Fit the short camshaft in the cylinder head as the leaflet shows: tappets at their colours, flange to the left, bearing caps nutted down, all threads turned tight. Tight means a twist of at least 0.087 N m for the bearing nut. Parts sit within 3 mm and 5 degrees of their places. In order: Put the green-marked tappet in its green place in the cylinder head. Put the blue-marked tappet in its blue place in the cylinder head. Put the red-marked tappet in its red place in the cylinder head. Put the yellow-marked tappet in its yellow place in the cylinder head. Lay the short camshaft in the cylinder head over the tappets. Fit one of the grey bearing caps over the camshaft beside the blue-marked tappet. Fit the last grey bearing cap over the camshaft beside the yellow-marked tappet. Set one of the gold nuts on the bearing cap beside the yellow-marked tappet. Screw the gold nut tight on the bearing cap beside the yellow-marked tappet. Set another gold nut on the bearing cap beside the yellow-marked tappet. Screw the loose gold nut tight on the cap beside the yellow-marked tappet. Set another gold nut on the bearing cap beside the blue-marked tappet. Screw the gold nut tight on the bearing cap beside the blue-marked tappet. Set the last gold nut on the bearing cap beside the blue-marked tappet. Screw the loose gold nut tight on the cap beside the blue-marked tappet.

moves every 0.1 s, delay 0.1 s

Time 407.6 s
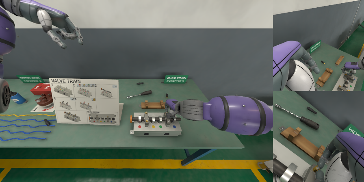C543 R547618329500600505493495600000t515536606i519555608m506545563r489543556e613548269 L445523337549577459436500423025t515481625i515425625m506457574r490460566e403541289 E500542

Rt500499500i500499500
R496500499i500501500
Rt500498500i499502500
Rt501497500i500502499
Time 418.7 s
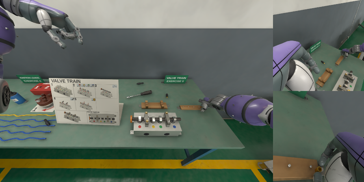C543 R625643357503600504551495586006t517532606i518562608m507544574r490540566e610555271 L445523337549577459436500423025t515481625i515425625m506457574r490460566e403541289 E500542

Ri500494500
Rt500501500i500494500
Rt500502500i501494499
Rt500501499i500498498
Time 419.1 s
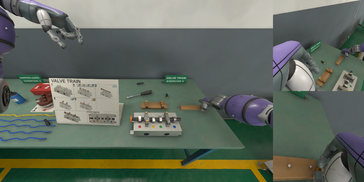C543 R625642357503600504551495586001t517533607i518556609m507544574r490540566e610555271 L445523337549577459436500423025t515481625i515425625m506457574r490460566e403541289 E500542

Rt501504497i501496496m500500497r500500497
Rt501507495i501494495
Rm500500497r500500497
Rt501507497i502492496m500500497r500500497
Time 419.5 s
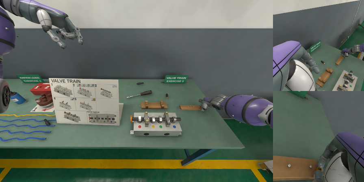C543 R625643357502600504551495586000t518534606i519555608m507544572r490540564e610555270 L445523337549577459436500423025t515481625i515425625m506457574r490460566e403541289 E500542

Rm500500497
Rm500500497r500500497
Rm500500497r500500497
hold
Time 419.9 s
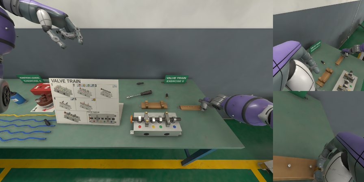C543 R625643357503600504551495586000t518535606i520555608m507544568r490541560e610555271 L445523337549577459436500423025t515481625i515425625m506457574r490460566e403541289 E500542

R500495500i500492496m500500497r500501497
R499490500
R495486498500498500500m500500497
R489486494500495500500m500501498r500501499
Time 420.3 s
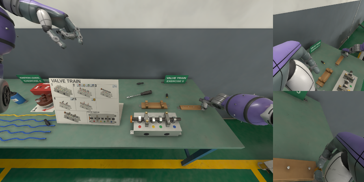C543 R625640357502600504551495586000t518534606i519555608m507544565r490541557e611554270 L445523337549577459436500423025t515481625i515425625m506457574r490460566e403541289 E500542

R477484488500487500500
R466483481499480500500
R459482478499473500500e516481478
R458483478500470500500e513481480
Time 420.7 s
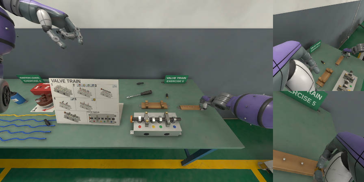C543 R614633351502600504532495595000t518534606i519555608m507545563r490542556e616549263 L445523337549577459436500423025t515481625i515425625m506457574r490460566e403541289 E500542

R460484479500468501500
R463484480499468501500
R465486482499467501500
R466486483500468501500
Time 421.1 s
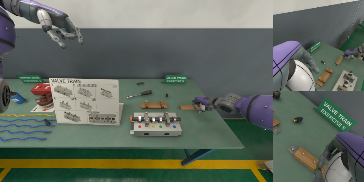C543 R599627343500600505488496599000t518534606i519555608m507545563r490542556e621542256 L445523337549577459436500423025t515481625i515425625m506457574r490460566e403541289 E500542

R467486483500468501500
R468487483500468501500
R467487483499467501500
R467486484499467500500
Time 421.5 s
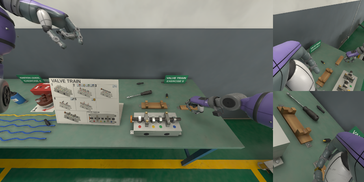C543 R585621336498600504446495584000t518534606i519555608m507545563r490542556e622539254 L445523337549577459436500423025t515481625i515425625m506457574r490460566e403541289 E500542

R466486484500467500500
R465485483500468501500
R464485482499469501500
R462485480499468501500e494497515
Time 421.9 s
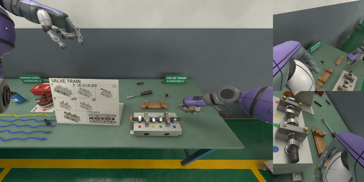C543 R573616330497600503418496557000t518534606i519555608m507545563r490542556e622540255 L445523337549577459436500423025t515481625i515425625m506457574r490460566e403541289 E500542

R458485478500468500500
R455486477500469500500
R456494478499476500500
R461502480499484501500
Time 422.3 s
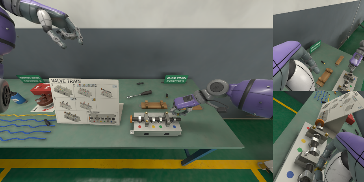C543 R557610322496600501401496516000t518534606i519555608m507545563r490542556e619539261 L445523337549577459436500423025t515481625i515425625m506457574r490460566e403541289 E500542

R475510487499493501500
R487514493
R497510498500500500500
hold
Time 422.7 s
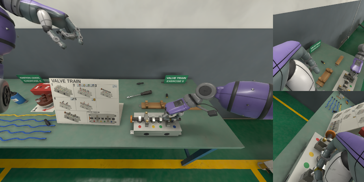C543 R545613316495600500400495501000t518534606i519555608m507545563r490542556e616541266 L445523337549577459436500423025t515481625i515425625m506457574r490460566e403541289 E500542

R500500501
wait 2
R500501500
R499503500
R499504501
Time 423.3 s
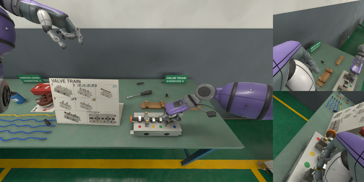C543 R545614316495600500400495501000t518534606i519555608m507545563r490542556e616541267 L445523337549577459436500423025t515481625i515425625m506457574r490460566e403541289 E500542

R499504501e498498504
R500505500
R500505500
R500504499
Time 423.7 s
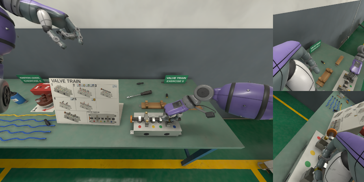C543 R544616316495600500400495501000t518534606i519555608m507545563r490542556e615541268 L445523337549577459436500423025t515481625i515425625m506457574r490460566e403541289 E500542

hold
hold
R500500500500509500500t500508496i501492495r500501500
R500500500500519500500t501509496i502491495
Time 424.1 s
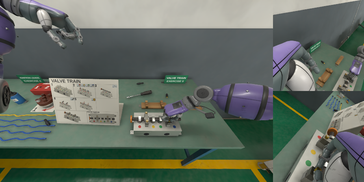C543 R544617316495600500400495502000t518534606i519555608m507545563r490542556e615541268 L445523337549577459436500423025t515481625i515425625m506457574r490460566e403541289 E500542

R501500500500526499500
R501500500500530499500t501509495
R501500500500531500500
R500500499500531500500
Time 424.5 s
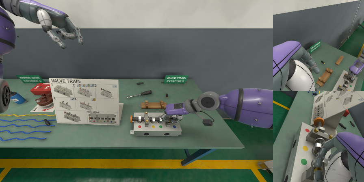C543 R545617316497600501408496538000t518534606i523554608m507545563r490543556e618540263 L445523337549577459436500423025t515481625i515425625m506457574r490460566e403541289 E500542

R500500499500531500500e506509486
R500501499500531500500
R500501499500535500500
R500500499501539500500t503509496i498491494
